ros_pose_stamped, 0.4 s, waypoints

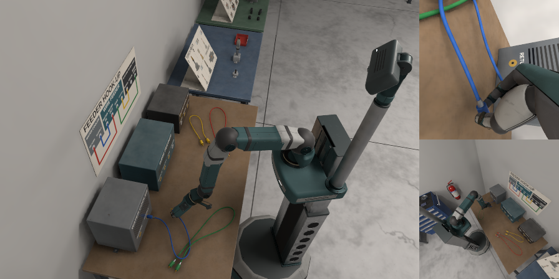R 622 15 898, 31 -41 -86, 80 61 0, 4, tips 15 34 124, 15 60 126, 6 45 62. Base. Camera 632 884 2438, -13 -65 -75, -99 15 4
pose: {position: {x: 0.6222, y: 0.0149, z: 0.8975}, orientation: {x: 0.428, y: 0.863, z: -0.119, w: 0.241}}
gripper: {position: 0.0038}
thumb: {thumb_x: 0.0151, thumb_y: 0.0338, thumb_z: 0.1242}
index: {index_x: 0.0155, index_y: 0.0602, index_z: 0.1255}
middle: {middle_x: 0.0062, middle_y: 0.0449, middle_z: 0.0617}
base: {forward: 0.0000, left: 0.0000, turn_left: 0.000}

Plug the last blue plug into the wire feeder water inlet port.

pose: {position: {x: 0.6216, y: -0.0029, z: 0.9263}, orientation: {x: 0.368, y: 0.881, z: -0.171, w: 0.244}}
gripper: {position: 0.0004}
thumb: {thumb_x: 0.0165, thumb_y: 0.0477, thumb_z: 0.1198}
index: {index_x: 0.0175, index_y: 0.0463, index_z: 0.1205}
middle: {middle_x: 0.0061, middle_y: 0.0449, middle_z: 0.0621}
